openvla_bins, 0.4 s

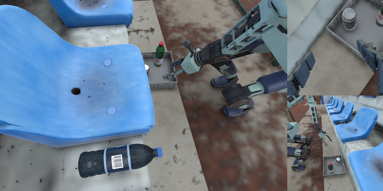R 140 -133 799, -53 12 84, 52 -73 44, 92. Camera 1049, 3 -45 -89

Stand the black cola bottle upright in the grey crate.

122 167 58 123 115 97 185
